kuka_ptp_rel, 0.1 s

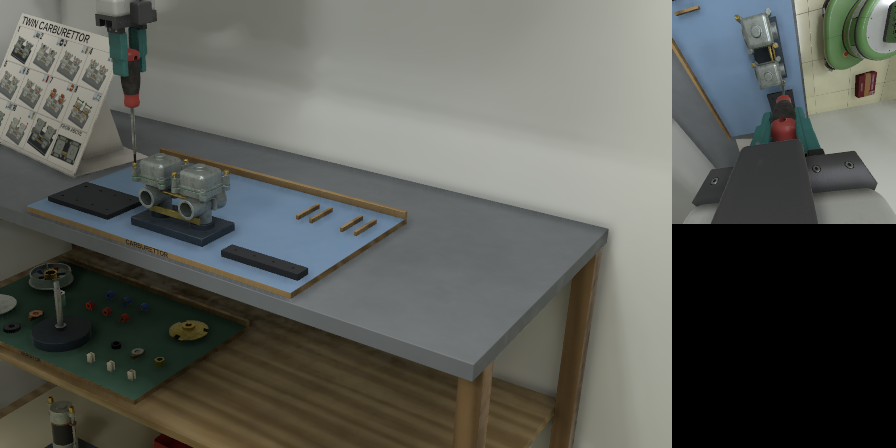R joints -78 81 86 136 -87 -99 34, 593 62 306, 0 0 -100, -100 4 0, 31. Torso joints 594. Base. Camera -581 -1080 705, 78 48 -39, 53 -85 2

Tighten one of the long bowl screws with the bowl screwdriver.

PTP_REL {A1 0.01, A2 0.16, A3 -0.19, A4 0.01, A5 -0.26, A6 -0.01, A7 -12.32}
GRIP(21.6)
SET_torso({t1 -1.2})
